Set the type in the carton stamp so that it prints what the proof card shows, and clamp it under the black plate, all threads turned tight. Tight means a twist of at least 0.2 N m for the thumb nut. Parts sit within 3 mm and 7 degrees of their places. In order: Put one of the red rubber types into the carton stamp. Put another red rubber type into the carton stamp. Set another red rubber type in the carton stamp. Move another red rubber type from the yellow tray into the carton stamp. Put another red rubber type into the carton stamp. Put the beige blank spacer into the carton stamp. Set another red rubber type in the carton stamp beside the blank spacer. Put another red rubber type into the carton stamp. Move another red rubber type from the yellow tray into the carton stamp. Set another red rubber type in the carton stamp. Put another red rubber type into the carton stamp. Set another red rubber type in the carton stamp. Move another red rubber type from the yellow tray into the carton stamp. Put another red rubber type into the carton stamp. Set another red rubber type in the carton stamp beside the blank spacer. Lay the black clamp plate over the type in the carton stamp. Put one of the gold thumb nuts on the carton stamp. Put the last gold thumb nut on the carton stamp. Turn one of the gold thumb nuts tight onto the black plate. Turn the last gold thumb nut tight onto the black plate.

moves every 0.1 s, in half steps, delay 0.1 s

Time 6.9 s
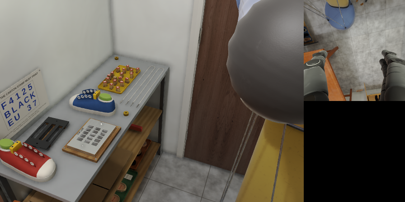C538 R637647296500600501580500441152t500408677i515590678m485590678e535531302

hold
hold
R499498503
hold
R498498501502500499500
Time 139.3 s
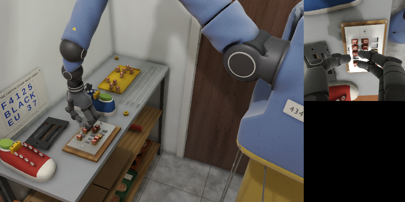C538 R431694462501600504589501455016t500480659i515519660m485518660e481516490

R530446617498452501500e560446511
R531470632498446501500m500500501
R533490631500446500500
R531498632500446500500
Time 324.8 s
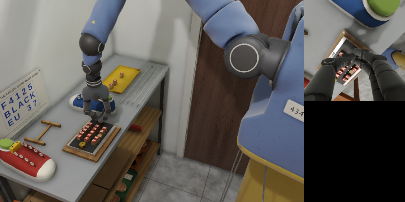C538 R445699472501600501595499532000t500493676i515506678m485506677e494524516

R507498495498400501500
R507496497500402500500
R507496497500404500500
R507498497500402500500
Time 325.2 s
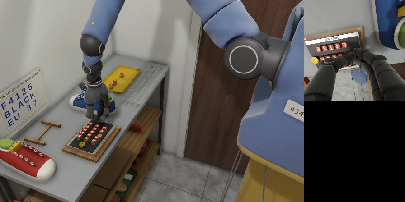C538 R445699471501600501549499587000t500493676i515506678m485506678e492521511

R508498499500402500500
R509496501498400501500
R510496503498402501500
R508496503500404500500
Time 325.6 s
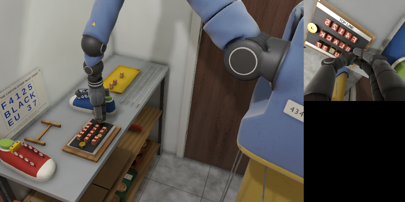C538 R447699471500600500478500598000t500493676i515506678m485506678e491517505

R508498503500402500500
R505502502500412500500
R505510502500450500500
R503516501500496500500
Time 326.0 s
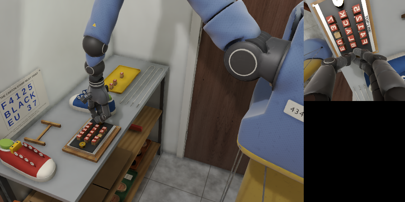C538 R448700471500600500424500565000t500493676i515506678m485506678e489514500

R500512500498546501500
R499508496498582501500t500502499
R499508496500600500500
R499508496500600500500
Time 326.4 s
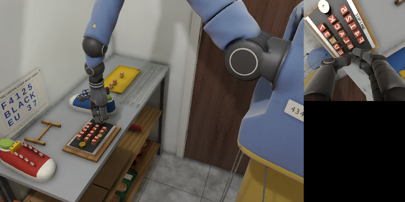C538 R447701471500600500453500588000t500493676i515504677m485505677e489517503

R497508497500602500500m500499500
R497508499500602500500
R497508499498600501500i500500501
R496508501498600501500
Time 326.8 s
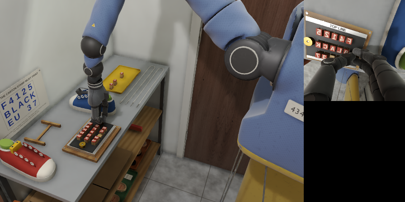C538 R446701471501600500524499597000t500492676i515504677m485505677e490520508

R496508501500602500500i500501501
R496508501500600500500
R497508503501600502500
R498508505501602502500t500501499
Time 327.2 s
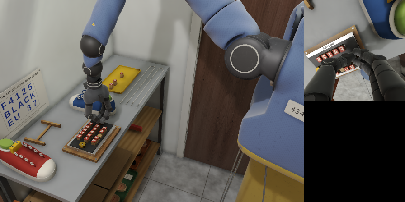C538 R445701472500600500582500557000t500492676i515504677m485505677e492524514

R500508504500602500500
R500508506500600500500
R500506506500600500500
R500506506500602500500
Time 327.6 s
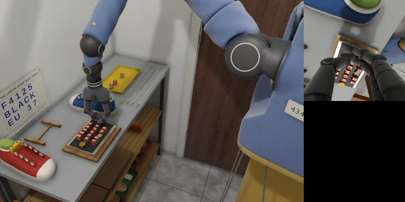C538 R445701473500600500599500488000t500492676i515504676m485505676e494528519

R502506506501602502500
R504508505501600502500
R506508504500600500500
R506508504500602500500
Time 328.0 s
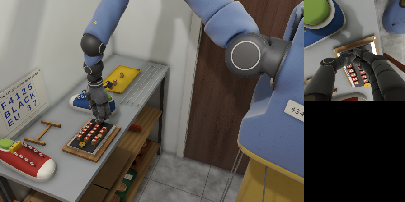C538 R445701473500600500566500425000t500492676i515504677m485505677e496531524

R506506504500602500500
R508506503500600500500
R507506502502600499500
R507506502502600499500
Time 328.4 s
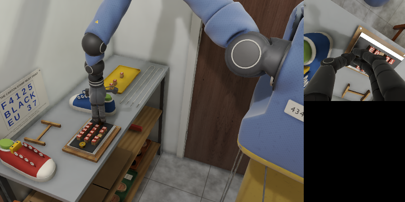C538 R446701474500600499499499400000t500492676i515504677m485505677e498534528

R506506500500600500500
R508506499500600500500
R508506499500602500500i500502501
R507506497500602500500
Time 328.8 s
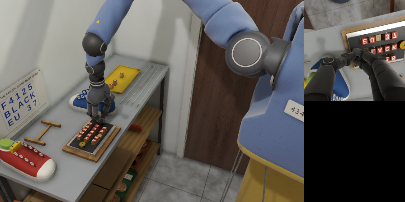C538 R447701473500600500433500426000t500492676i515504677m485505677e500538532

R506506498500600500500
R505506496499602498500e495532515
R505506496499582498500m500499501
R504506499502544499500
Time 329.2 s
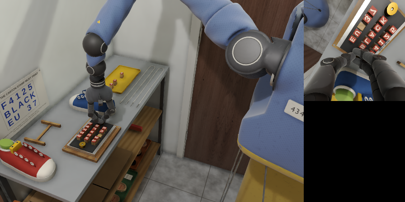C538 R448701473500600500401500488000t500492676i515504676m485505676e501541535

hold
hold
R504494500
R505484502500496500500
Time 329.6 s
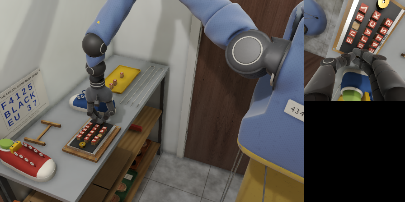C538 R448701472500600500400500499000t500492676i515504677m485504677e500543536

R503484503500462500500
R503488503500424500500
R501494504500406500500
R499498503500402500500
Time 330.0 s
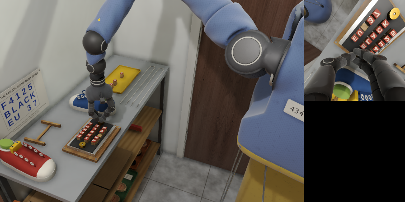C538 R448699473500600500407500463000t500492676i515505677m485505678e502540535

R497498503500402500500
R497498503500402500500i500499500
R497496503500402500500
R499496503500400500500
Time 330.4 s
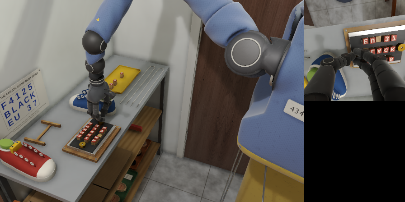C538 R447699474500600500455500411000t500492676i515505677m485505678e501536532

R497498499500402500500e489496487
R497498499500402500500
R497498497500402500500
R497498497501402502500
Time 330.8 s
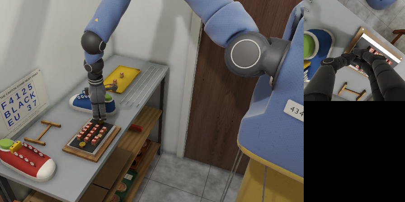C538 R446699474501600500526500403000t500492676i515505677m485505678e499533528

R497498497501402502500
R499496498500402500500
R499496496500404500500
R500496494500402500500
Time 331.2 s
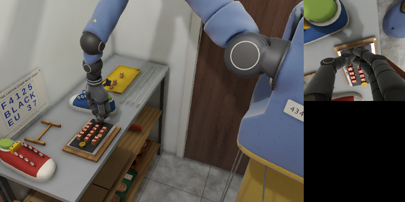C538 R445699473501600500584500445000t500492676i515505677m485505678e497529524

R500498494500402500500
R502498495500402500500
R502498495501402502500
R504496494501402502500
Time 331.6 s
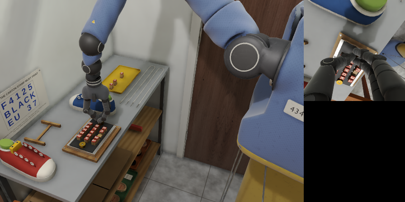C538 R445699472501600500599499514000t500492676i515505677m485505678e495526519

R507496495500402500500
R507498495500402500500
R507498497500402500500
R507496497500402500500
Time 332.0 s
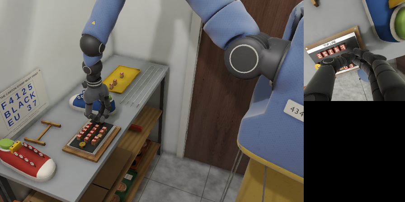C538 R445700471500600501564499576000t500492676i515505677m485505678e493522513

R508496499500402500500
R508498499497402499500
R509498501499402498500
R507496502500402500500
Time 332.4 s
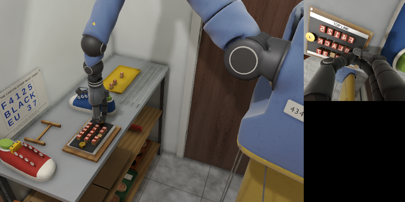C538 R446699471501600500497500600000t500492676i515505677m485505678e491519508

R507496502500402500500
R508496503500402500500
R507502502498414501500
R505512502498450501500
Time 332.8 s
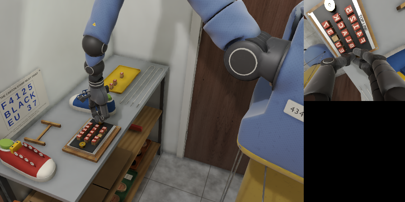C538 R447699471500600501432500574000t500492676i515505677m485505678e490515502

R503518501500494500500
R500512500500546500500
R499508496500584500500
R499508496498600501500
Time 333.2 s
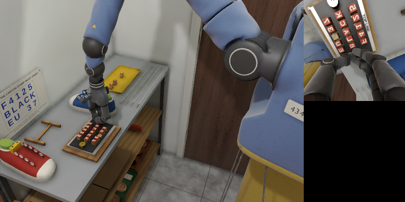C538 R447701471500600500439500579000t500491676i515503677m485504677e488516502

R499508498498600501500
R497508499500602500500
R497506499500600500500
R497506499500600500500
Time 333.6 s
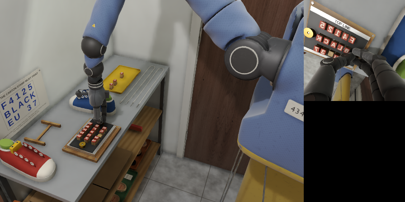C538 R446701471500600500506500600000t500491676i515503676m485503676e490520508

R498506501500600500500
R496506501501602502500
R497506503501602502500
R499506503500600500500
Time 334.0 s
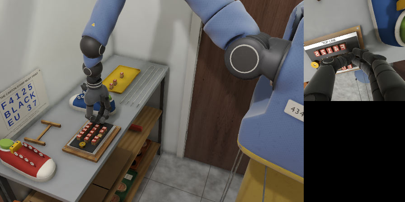C538 R445701471500600500571500570000t500491676i515504677m485504677e492524513

R500506504500600500500
R500506504501600502500
R500506506501602502500
R502506506500600500500
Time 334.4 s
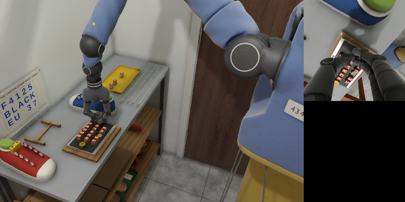C538 R445701472500600500600500505000t500491676i515504677m485504677e493527519

R502506506500600500500
R504506505500600500500
R504506505500602500500
R506506504500602500500
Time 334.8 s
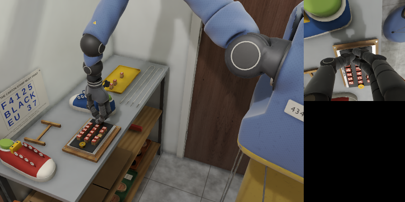C538 R445701473500600500578500438000t500491676i515504677m485504677e496531524

R506506504500600500500
R508506503502600499500
R507506502502600499500
R507506502500602500500
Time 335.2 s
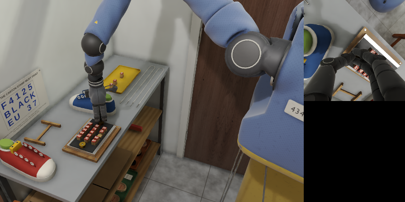C538 R446701474500600500517500401000t500491676i515504677m485504677e498534528

R507506502500600500500
R506506500500600500500
R506506498502600499500
R506506498500602500500
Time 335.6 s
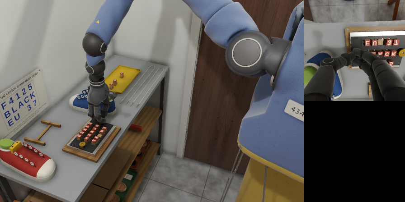C538 R447701474500600500448500415000t500491676i515504677m485504677e499537531

R507506497500602500500
R507506497500600500500
R505506496499600498500
R505506496499584498500
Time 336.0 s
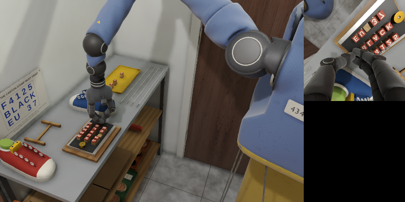C538 R448702473499600500404499471000t500491676i515503677m485504677e500540534

R504506499500546500500
R504506499
hold
hold
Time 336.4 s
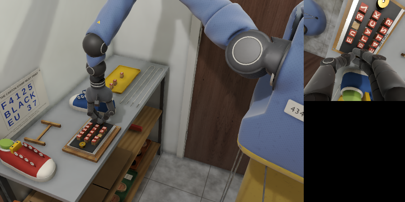C538 R448702472499600500400499499000t500491676i515503677m485504677e501542535

R504492500
R504482500499494498500
R503482501500462500500e504496500
R503490503502424499500
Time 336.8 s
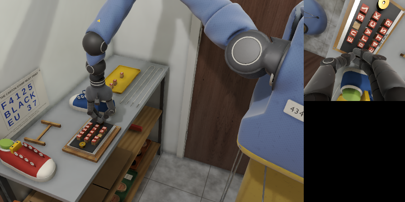C538 R448700473500600500400500494000t500492676i515505677m485505678e502541536

R501496504502406499500
R500498504500402500500
R497496503500402500500
R497496503500400500500
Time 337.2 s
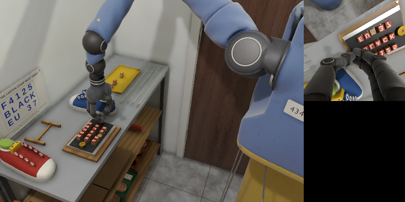C538 R448699474500600500426500433000t500492676i515505677m485505678e501538534

R497496503500402500500
R498498501500402500500
R498498501500402500500
R497498499500402500500
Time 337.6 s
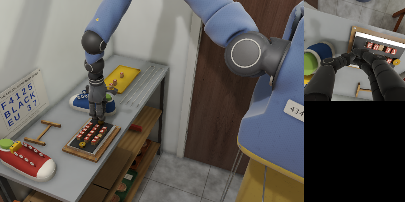C538 R447699474500600500490500401000t500492676i515505677m485505678e500534530

R497498499500402500500
R497498497500402500500
R497496497500402500500
R499496496500402500500t500502500
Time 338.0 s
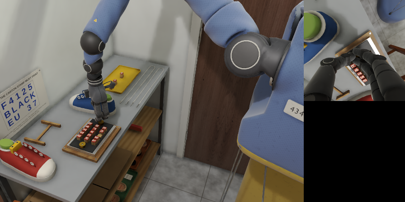C538 R445699474501600500559500419000t500492676i515505677m485505678e498531526

R498496494501402502500
R500498496501402502500
R500498496500402500500m500500499
R502498495500402500500i500501500m500501500
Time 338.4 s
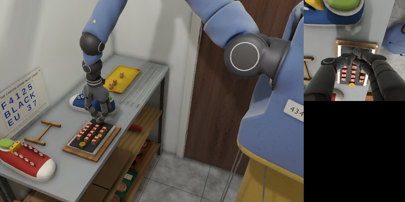C538 R445699473500600501598500478000t500492676i515505677m485505678e496527521

R502496493498402501500
R504496494500402500500i500499500m500499500e490494485
R507498495500402500500i500499500
R507498495500402500500
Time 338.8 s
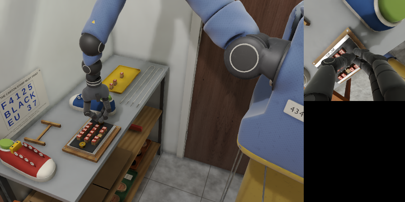C538 R445699472500600500591500540000t500492676i515506678m485506678e494524516

R507496497500402500500
R507496497500402500500
R507498497500402500500
R508498499498402501500
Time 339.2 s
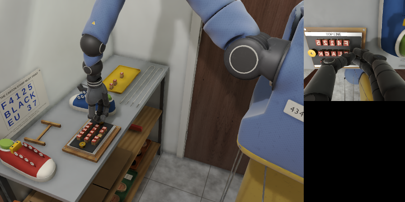C538 R446699471500600501532499595000t500492676i515505678m485506678e492521511

R509498501500402500500
R507496502500404500500
R507496502500402500500t500502500
R508496503500402500500
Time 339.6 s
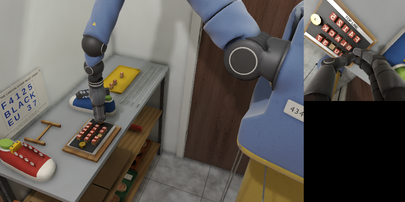C538 R447699471500600501462500592000t500492676i515505678m485505678e491517506

R508502503500414500500m500500499
R505512502500450500500t500501500i500501500m500501500
R503520501498496501500
R500514500498548501500m500499500
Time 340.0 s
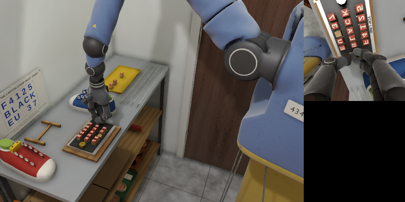C538 R448701471500600501423499564000t500493677i515506677m485506677e489515501

R499508496500584500500i500500501
R499508496499600498500t500506497i500497499m500497499
R497508497498602501500t500510495i500494498m500493498
R497508499498602501500t500512494i500492497m500491497
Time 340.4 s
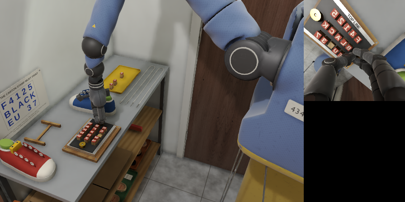C538 R447701471500600500471500596000t500493676i515504677m485505677e489519506

R497506497500602500500t500525485i500481491m500480491
R497506499500602500500
R496506500500602500500
R497506503500602500500
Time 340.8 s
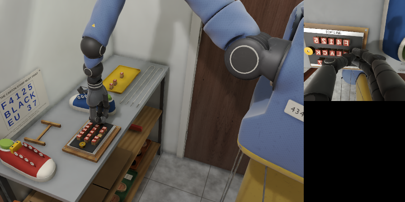C538 R446702471500600500543500590000t500494676i515502676m485502676e491523511

R497506503501604502500
R498506505501602502500
R500506504500602500500
R500506506500602500500
